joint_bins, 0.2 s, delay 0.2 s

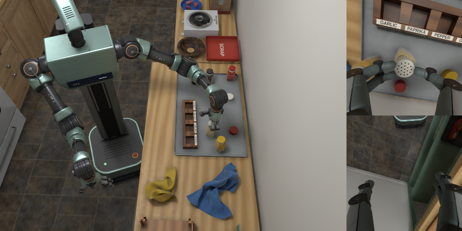R joints 46 -17 67 -13 -114 -83, 612 -100 955, 0 0 -100, 0 100 0, 126, tips 0 -75 146, 12 74 147, -12 74 147. L joints 19 58 83 59 -107 -15, 456 560 966, -2 -4 -100, -99 17 2, 33, tips 0 27 130, 12 -23 131, -12 -23 130. Torso joints 731. Base. Camera 1190 119 2309, -53 16 -83, 31 95 -1

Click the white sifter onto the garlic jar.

128 128 128 128 128 128 255 128 128 128 128 128 128 128 128 128 128 128 128 128 128 128 104 128 130 127 128 123 128 128 123 128 128 128 128 128
